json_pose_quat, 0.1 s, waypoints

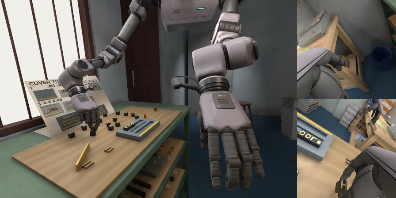R 376 -431 74, 0 0 -100, 54 84 0, 6, tips 14 31 124, 22 59 126, 5 44 68, -11 40 60, -27 37 54. L 622 -38 105, 0 0 -100, -100 0 0, 96, tips 15 12 123, 26 -105 124, 5 -106 125, -16 -106 122, -40 -102 103. Base. Camera 890 -128 292, -97 -12 -21, -12 99 -5
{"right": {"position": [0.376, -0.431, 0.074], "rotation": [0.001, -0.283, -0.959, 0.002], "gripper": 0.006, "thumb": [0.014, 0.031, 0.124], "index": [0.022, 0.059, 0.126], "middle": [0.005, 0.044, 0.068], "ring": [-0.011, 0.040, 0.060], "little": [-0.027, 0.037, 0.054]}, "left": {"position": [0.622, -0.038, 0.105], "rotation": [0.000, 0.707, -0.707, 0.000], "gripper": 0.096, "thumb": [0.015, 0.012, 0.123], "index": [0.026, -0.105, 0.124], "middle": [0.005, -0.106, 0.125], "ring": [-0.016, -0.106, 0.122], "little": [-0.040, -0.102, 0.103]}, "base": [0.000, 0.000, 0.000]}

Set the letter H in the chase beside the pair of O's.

{"right": {"position": [0.355, -0.406, 0.092], "rotation": [-0.001, -0.283, -0.959, 0.002], "gripper": 0.000, "thumb": [0.016, 0.043, 0.120], "index": [0.021, 0.048, 0.121], "middle": [0.005, 0.044, 0.065], "ring": [-0.011, 0.041, 0.057], "little": [-0.027, 0.038, 0.053]}}
